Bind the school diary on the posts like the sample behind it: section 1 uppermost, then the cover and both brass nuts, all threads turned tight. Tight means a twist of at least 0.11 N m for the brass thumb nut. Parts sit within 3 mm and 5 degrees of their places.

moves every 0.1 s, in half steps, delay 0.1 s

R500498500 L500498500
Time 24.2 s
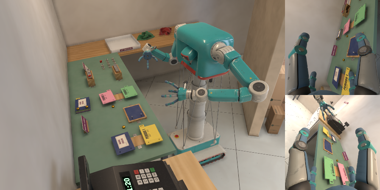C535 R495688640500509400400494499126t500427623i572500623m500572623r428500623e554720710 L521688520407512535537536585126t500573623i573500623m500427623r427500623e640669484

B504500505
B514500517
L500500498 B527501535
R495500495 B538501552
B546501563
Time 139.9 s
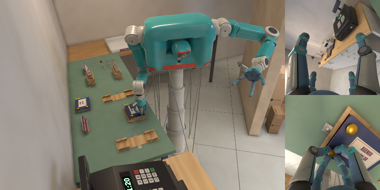C535 R478729530499600500489500599014t500485623i515500622m500513622r487500621e486685601 L622653479439512422429536561126t500573623i573500623m500427623r427500623e691632582

R508496500t500512494i484499491m499484491r514499493 L500498502
R508496500500500498500t500504498i494500497m500494497r505500498e492500500
R508496500500502498500t500499500i501500500m500501500r499500500e488500501
R506498499500496498500t500498500i502500500m500502500r498500500e496500499
R506498499500488500500t500497500i502500500m500503500r496500500e504500499
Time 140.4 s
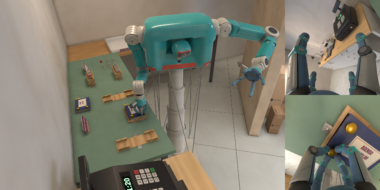C535 R478729530500600500490500599018t500483623i518500623m500514622r486500622e485685601 L622653479439512422429536561126t500573623i573500623m500427623r427500623e691632582

R506498499500478500500t500497500i502500500m500504500r496500500e508500498
R503498497500464500500i502500499r497500500e500500500
R502498498500432500500
R500498498500402500500
R500498500500392500500i499500499e401506498
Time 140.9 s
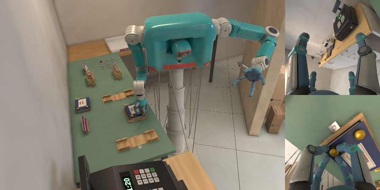C535 R479729530500600500443499582025t500480623i521500622m500518622r482500622e478686601 L622653479439512422429536561126t500573623i573500623m500427623r427500623e691631582

R500498500500396500500e389500491
R498498500502396500500i499500500e387494481
R498498500502392500500
R500498500502386498500e400482467
R500496500502386498500
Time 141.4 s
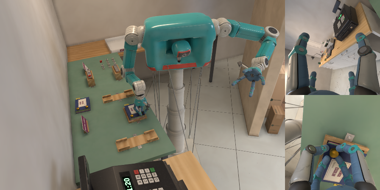C535 R479729530500600500400500495027t500480623i520500622m500520623r482500622e450683596 L622653479439512422429536561126t500573623i573500623m500427623r427500623e691632582

R500496500500386500500
R500498500500386500500m500498499e415466450
R498498500502386500500
R498498500502386500500
R498498500502386500500m500498499
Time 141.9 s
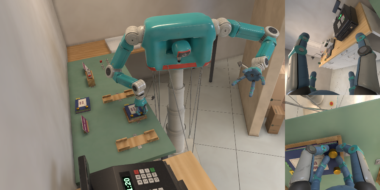C535 R479729530500600500456500410026t500480623i520500622m500519622r482500622e428675582 L622653479439512422429536561126t500573623i573500623m500427623r427500623e691632582

R498496500502386500500m500499500
R498496500502386500500
R500498500502386500500e466464448
R500498500502386500500
R500498500502386500500m500501500
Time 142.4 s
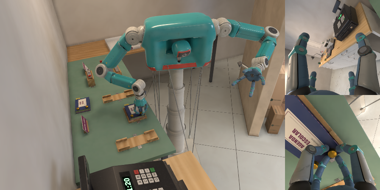C535 R479729530500600500558500418025t500480623i520500622m500518622r481500622e417664567 L622653479439512422429536561126t500573623i573500623m500427623r427500623e691631582

R500496500500384498500
R500496500502384498500
R500498500502386500500
R500498498500386500500t500499500i501500501m500502501r499500501
R498498498500384500500r498500501
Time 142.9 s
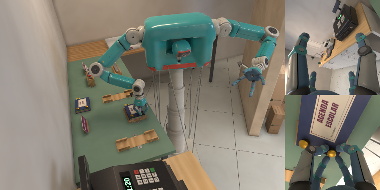C535 R479729530500600500599500512026t500480623i520500622m500519622r481500622e413654553 L622653479439512422429536561126t500573623i573500623m500427623r427500623e691632582

R498496500502384500500i501500501
R500496502502386500500t500499500m500502500r498500501
R500498500502388500500i501500500
R500498500500418500500m500501500
R500498500500464500500r499500500
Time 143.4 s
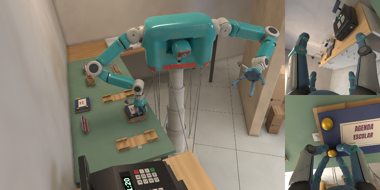C535 R479729530500600500545500589030t500478623i521500623m500522623r479500623e412646542 L622653479439512422429536561126t500573623i573500623m500427623r427500623e691632582

R500498502500492500500
hold
Rt500502500i499500500m500498500r502500500
R500496500500498500500t500505500i496500500m500495500r505500500
R500498502500494500500t500505500
R500498502500498500500t500505500i495500500m500495500r505500500
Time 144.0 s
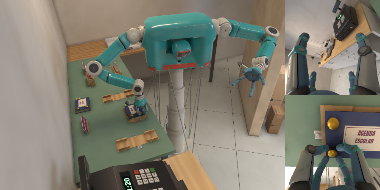C535 R479729530500600500541500591025t500481623i520500623m500519623r481500623e412646542 L622653479439512422429536561126t500573623i573500623m500427623r427500623e691631582

R500498502500506500500t500505500i495500500m500495500r505500500
R500498502500540500500t500500499i495500500
R500498502500584500500t500504498i496500498m500495498r505500498
R500498502498610500500t500509495i490500494m500490494r511500494
R500498502498616500500t500513494i485500491m500485491r516500490
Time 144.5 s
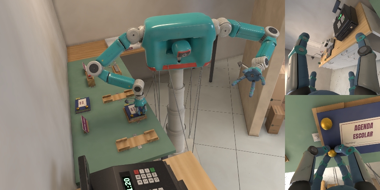C535 R479729530500600500574500568018t500484623i515500623m500515623r485500624e412650547 L622653479439512422429536561126t500573623i573500623m500427623r427500623e691631582

R500498502498618500500t500513494i485500492m500484491r517500490
R501498504500618500500t500514493i484500491m500483490r519500489
R501498504500618500500t500515491i481500489m500480488r521500487
R501498504498618500500t500516490i480500488m500479487r522500486
R501498504498616500500t500516491i481500488
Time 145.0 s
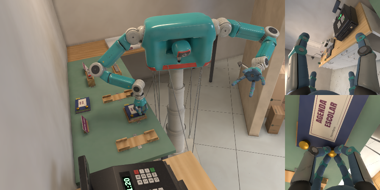C535 R479729530500600500594500465015t500486623i514500622m500514622r486500622e414659560 L622653479439512422429536561126t500573623i573500623m500427623r427500623e691631582

R503498505500616500500
R503498505500618500500e531546565
R503498505500618500500
R503498505498618500500
R503498505498618500500
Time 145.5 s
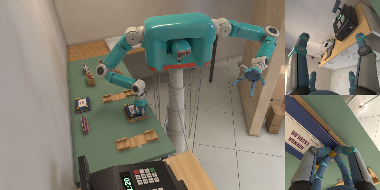C535 R479729530500600500512500401015t500486622i514500621m500514622r486500622e423671576 L622653479439512422429536561126t500573623i573500623m500427623r427500623e691632582

R505498505500618498500
R505498505500618498500
R505498505498616500500
R507498505498616500500
R507498505500618500500
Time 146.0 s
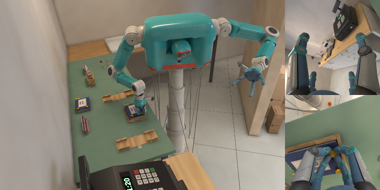C535 R478729530500600500417500444015t500486622i514500621m500514622r486500622e441681592 L622653479439512422429536561126t500573623i573500623m500427623r427500623e691632582

R507498505500618498500
R507498505498616498500e599520537
R509498502498616500500
R509498502500618500500e607510521
R509496502500616498500e608502514
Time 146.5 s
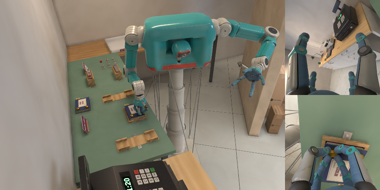C535 R478729530500600500413500549015t500486622i515500622m500514622r487500622e468686601 L622653479439512422429536561126t500573623i573500623m500427623r427500623e691632582

R509498502498616498500e610496508
R507498503498616498500e593492501
R507496503500584500500t500515491i479500488r520500488e549494497
R507498503500536500500
hold
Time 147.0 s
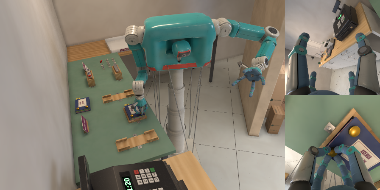C535 R478729530500600500486500599015t500485623i515500622m500513622r487500622e486685602 L622653479439512422429536561126t500573623i573500623m500427623r427500623e691632582

hold
R506496501500502500500t500514492i481500490m500482489r518500490
R506496501500504498500t500507497i491500496m500491496r508500496
R506498501500498498500t500499500i501500500m500501500r499500500
R506498501500488500500t500498500i502500500m500502500r498500500
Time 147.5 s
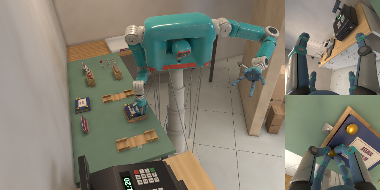C535 R478729530500600500489500599016t500485623i516500622m500514622r487500622e486685602 L622653479439512422429536561126t500573623i573500623m500427623r427500623e691632582

R506498501500476500500t500497500i502500500m500503500r497500500e496502499
R506498499500462500500t500497500i502500500m500504500r496500500e496502499
R504498499500432500500i502500499
R502498498500402500500
R500498498502392500500e400504494
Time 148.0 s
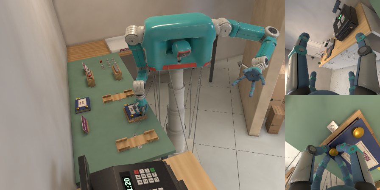C535 R479729531500600500451500587024t500480623i521500623m500518622r483500622e478686602 L622653480439512422429536561126t500573623i573500623m500427623r427500623e691632582

R500498500502396500500e386498485
R500498500500396500500
R500498500500392500500t500500499i498500500e395488473
R500496500502388500500
R498496500502386500500
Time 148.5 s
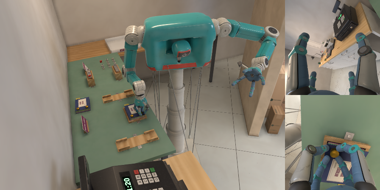C535 R479729530499600500400499505026t500480623i520500622m500520623r482500622e449683596 L622653480439512422429536561126t500573623i573500623m500427623r427500623e691632582

R498498500502386498500
R500498500502386498500m500498499e414466448
R500496500500386500500
R498496500500386500500
R500498500502386500500
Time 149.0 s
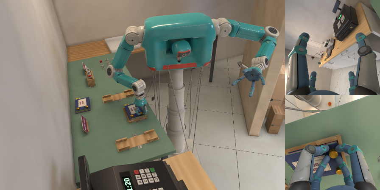C535 R479729530500600499448499415026t500480622i519500622m500520622r482500622e428674582 L622653479439512422429536561126t500573623i573500623m500427623r427500623e691632582

R500498500502386500500m500498499
R498498500502386500500m500498499e459464448
R498498500502384500500
R500498500502386500500m500500501
R500496500502386500500m500500501
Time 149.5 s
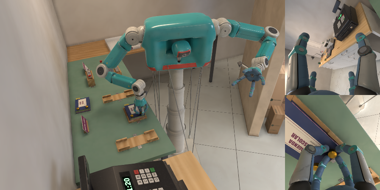C535 R479729530500600500551500414025t500480622i519500622m500518622r481500622e417664567 L622653479439512422429536561126t500573623i573500623m500427623r427500623e691632582

R500496500502386500500
R500498500500386500500
R500498500500386498500
R500496500502384500500
R498496500502384500500
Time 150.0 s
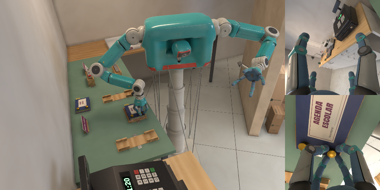C535 R479729530500600500600500503025t500480622i519500622m500519623r481500622e412654553 L622653479439512422429536561126t500573623i573500623m500427623r427500623e691632582

R498498498502386500500t500499501m500501500r499500500
R500498500502386500500i501500501m500502500
R500498500500388500500i502500501r498500500
R500496500500418500500t500499500m500502500r498500501
R500496500500464500500r498500501
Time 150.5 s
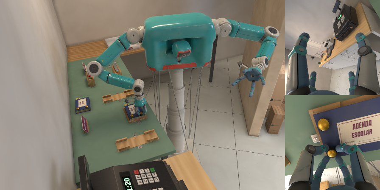C535 R479729530500600500548500588028t500479623i520500623m500520623r480500622e412647542 L622653479439512422429536561126t500573623i573500623m500427623r427500623e691632582

Ri501500501
hold
Rt500502500i499500500m500499500r501500500
R500498500500498500500t500505500i495500500m500496501r505500500
R500498500500494500500i494500500
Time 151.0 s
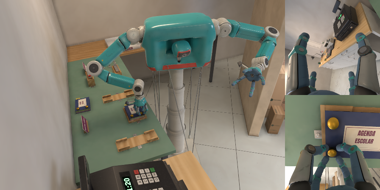C535 R479729530500600500540500591027t500480623i520500623m500520623r480500623e412646542 L622653479439512422429536561126t500573623i573500623m500427623r427500623e691632582

Rt500505500m500496500r505500500
R500500502500506500500m500496500
R500500502500540500500t500505497i492500496m500492496r508500496
R500498502500584500500t500511494i484500491m500484491r516500491
R501498504500610500500t500516490i476500484m500477485r523500485
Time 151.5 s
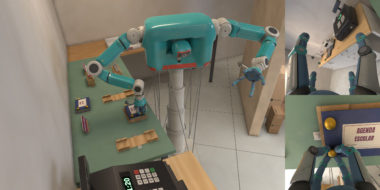C535 R479729530500600500565500576016t500485622i515500623m500515622r485500622e412649545 L622653479439512422429536561126t500573623i573500623m500427623r427500623e691632582

R501498504498618500500i478500486m500479487r522500487
R501498504498618500500t500515492
R501498504500618500500i479500487m500480488
R501498504500618500500
R501498504500616500500
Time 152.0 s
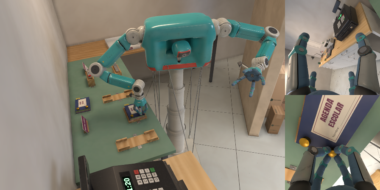C535 R479730530500600500597500477015t500486622i514500622m500514622r486500622e413657557 L622653479439512422429536561126t500573623i573500623m500427623r427500623e691632582

R501498506498618500500
R503498505498618500500
R503498505500618500500e531544565
R503498505500618500500
R503498505500616500500
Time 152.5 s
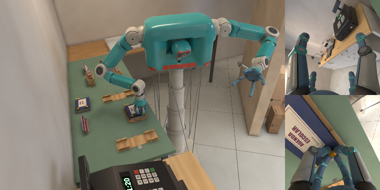C535 R479729530500600500524500403015t500486622i514500622m500514622r485500622e420668573 L622653479439512422429536561126t500573623i573500623m500427623r427500623e691631582

R503498505500616500500
R505498505498618500500
R505498505498618500500
R505498505500618498500
R507498505500618498500
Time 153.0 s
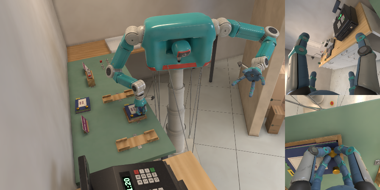C535 R478729530500600500424500435015t500486622i514500622m500514622r486500622e436679589 L622653479439512422429536561126t500573623i573500623m500427623r427500623e691632582

R507498505500618500500
R507498505498616500500
R507498505498618500500e599522539
R507498505500618498500
R505498503500618498500
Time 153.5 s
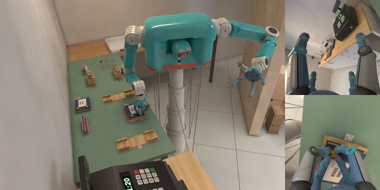C535 R478729530500600500407500537015t500487622i515500622m500515622r488500621e462685600 L622653479439512422429536561126t500573623i573500623m500427623r427500623e691632582

R505498503500618500500m500477486r519500488e612502515
R505498503500620500500
R505498503498618500500e591492502
R501500504500584500500t500511493m501478487r515500491e543496500
R498502502500538500500i473501484m501479487r509501495
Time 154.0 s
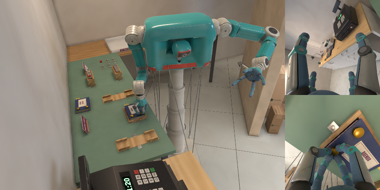C535 R479729530500600500481500598010t500489620i520500624m500512621r493500619e485685602 L622653479439512422429536561126t500573623i573500623m500427623r427500623e691632582

Rr513500492
hold
Rt500508496i475500486m500483490r512500492
R498504502500502502500t500504498i488500495m500492496r506500497
R498504502500506502500t500499500i501500500m500501500r499500500
R498504502500502500500t500498500i502500500m500502500r498500500
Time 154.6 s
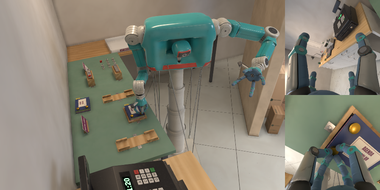C535 R479729530500600500486500599009t500490620i520500624m500512621r493500619e486685602 L622653479439512422429536561126t500573623i573500623m500427623r427500623e691632582

R498504500502494500500t500497500i502500499m500503500r496500500e504500499
R498504500502482502500t500496500i503500499m500504500r495500500e498500498
R498502500500472502500t500496501r496500501e494500499
R498502500500442500500t500496502i501500500
R500500500500408500500t500496502
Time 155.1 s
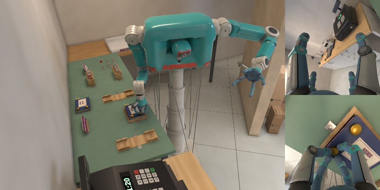C535 R479729531500600500472500596015t500488618i524500624m500516621r489500619e483685602 L622653480439512422429536561126t500573623i573500623m500427623r427500623e691632582

R502500500500394500500t500496502
R500500498500394500500t500497502e391502488
R500498498502396500500t500499501e382496478
R500498500502392500500r497500500
R500498500500388500500t500501499
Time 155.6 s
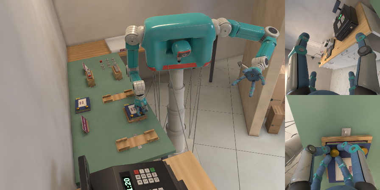C535 R479729530500600500405500532021t500483621i524500624m500518621r488500619e456685598 L622653480439512422429536561126t500573623i573500623m500427623r427500623e691631582

R500498498500386500500m500499500e403478461
R500496500502386500500
R500496500502388500500r500500501
R500498500502388498500
R500498500502388498500m500497499
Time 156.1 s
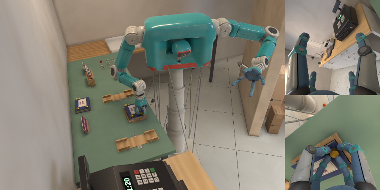C535 R479729530499600500426499433022t500484620i524500624m500520622r485500620e433677587 L622653479439512422429536561126t500573623i573500623m500427623r427500623e691632582

R500498500502388500500m500496499e435458439
R500496500500388500500r501500499
R500498500500408500500
R500498500502452500500m500496498
hold
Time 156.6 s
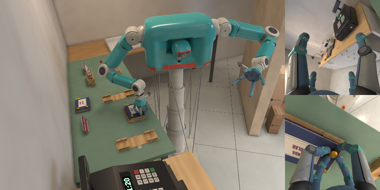C535 R479729530500600500510500400021t500484620i524500624m500519622r484500621e421668574 L622653479439512422429536561126t500573623i573500623m500427623r427500623e691631582

Rm500496498r503500498
R500498502500500500500
R500498500500498500500t500498503i494500499m500502501r495500502
R502498498500494500500m500503501r494500503
R501500496t500499503i494500500
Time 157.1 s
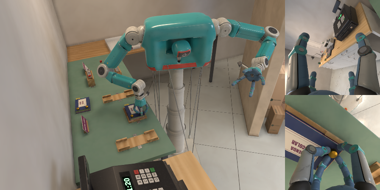C535 R479729530500600500513500401022t500483621i522500623m500519622r482500621e420668573 L622653479439512422429536561126t500573623i573500623m500427623r427500623e691631582

R500500498500502500500t500503501i495500500m500502501
R500498500500508500500t500504500i495500500
R500498500500510500500t500505500i495500500m500501501
R500498500498514500500t500501500i495500500
R500498500498526500500i495500500
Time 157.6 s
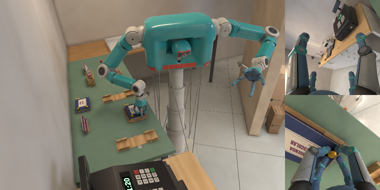C535 R479730530500600501508501400023t500485624i515500623m500522623r478500623e421669574 L622653480439512422429536561126t500573623i573500623m500427623r427500623e691631582

R500498500500534500500t500505497i493500496m500493497r506500498
R500500500500536500500t500516491i480500487m500479489r520500490
R498500500500546500500t500518490i477500484m500476487r524500488
R498498500498566500500t500512494i482500489m500484492r517500492
R498498500498582500500t500514492i480500487m500481489r520500489
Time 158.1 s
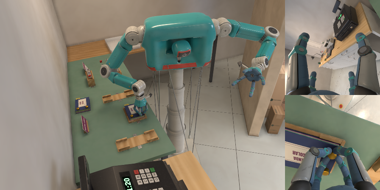C535 R479730530500600500472501404014t500490621i510500621m500517621r482500621e427674581 L622653479439512422429536561126t500573623i573500623m500427623r427500623e691631582

R498498500500588500500t500514491i479500486m500476486r524500486
R496500501500590500500t500517488i476500482m500473482r528500481
R497498503500590502500t500519486i474500479m500470479r531500478
R495498505500590502500t500518486i473500477m500466474r534500474e558524538
R495500505500590500500t500517487i474501478
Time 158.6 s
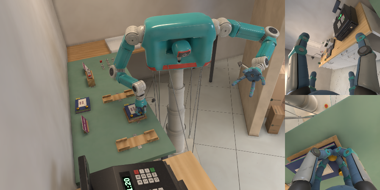C535 R480730529501600500411500454012t500493620i507500620m500518621r482500621e442681591 L622653479439512422429536561126t500573623i573500623m500427623r427500623e691632582

R495500505500590500500i474501479m500467476r533501475
R496500509500590502500i474501479r533501475
R498500511500572502500
R500502510502538500500i474501478m499467475r532501476
R501502512t500517488i474502479m499466475r532502477
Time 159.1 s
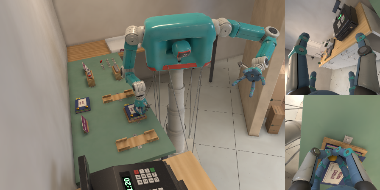C535 R479729528500600500403500524012t500493620i507500620m500518621r482500621e457685597 L622653479439512422429536561126t500573623i573500623m500427623r427500623e691632582

Ri474502479m499466475r532502477
Ri474502479m499466475r532502476
R501500512500498500500t500510494i484501490m499479488r520501489
R501500512500494500500t500501499i498500499m500498499r502500499
R501500512502488500500t500499500i501500500m500501500r499500500e484496502
